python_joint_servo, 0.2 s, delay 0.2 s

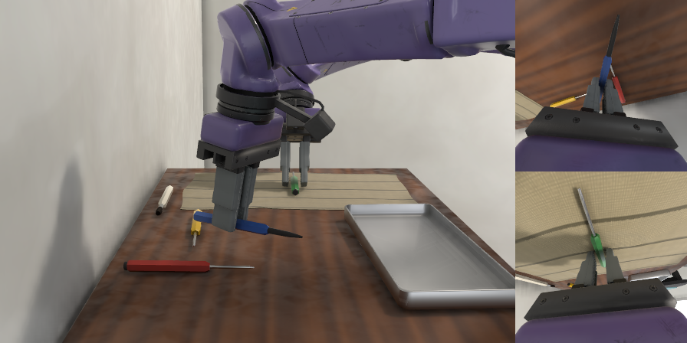R joints 93 36 77 91 -45 -69 -35, 517 -41 20, -9 49 -87, -98 -18 0, 21. L joints 109 67 68 101 -60 -89 37, 534 338 61, 16 -6 -98, 37 93 0, 12. Torso joints 645. Base. Camera 352 1039 280, 20 -95 -22, -98 -21 0
right.servo_j([1.617, 0.629, 1.347, 1.591, -0.778, -1.213, -0.619])
right.gripper.move(0.021)
left.servo_j([1.905, 1.177, 1.189, 1.769, -1.041, -1.554, 0.649])
left.gripper.move(0.012)
torso.move(0.645)
base.move(0.000, 0.000, 0.000)

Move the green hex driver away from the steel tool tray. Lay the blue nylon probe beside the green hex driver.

right.servo_j([1.699, 0.676, 1.353, 1.639, -0.719, -1.286, -0.571])
left.servo_j([1.857, 0.895, 1.248, 1.864, -1.025, -1.483, 0.567])
left.gripper.move(0.000)
torso.move(0.646)
